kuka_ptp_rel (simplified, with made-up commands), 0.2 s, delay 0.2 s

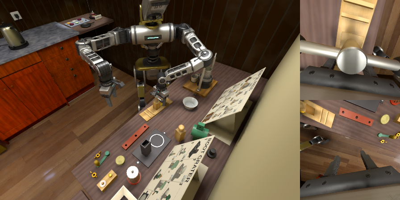R joints 101 44 -96 78 -83 93 -41, 523 -272 247, 0 0 -100, 97 -26 0, 63. L joints 81 18 -110 102 -107 68 36, 372 19 35, 5 -4 -100, -80 -60 -2, 64. Torso joints 446. Base. Camera 1130 -94 846, -69 4 -72, 9 100 -4

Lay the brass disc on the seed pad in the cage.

L: PTP_REL {A1 -0.11, A2 0.08, A3 0.00, A4 0.03, A5 -0.16, A6 -0.23, A7 0.00}
